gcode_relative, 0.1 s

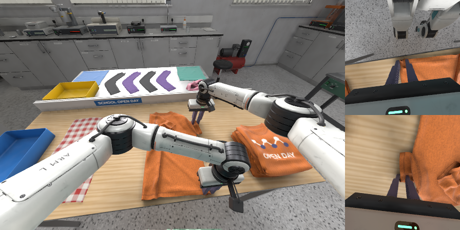R 614 -142 14, 3 5 -100, -10 99 5, 21. L 256 -143 14, -7 4 -100, -11 99 5, 21. Base. Head 0 46. Camera 149 0 551, 70 0 -72, 0 -100 0

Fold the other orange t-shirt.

T1 G91 G1 X0.0 Y0.0 Z0.0 A0.0 B0.0 C0.0 S16.0
T2 G91 G1 X0.0 Y0.0 Z0.0 A0.0 B0.0 C0.0 S15.9
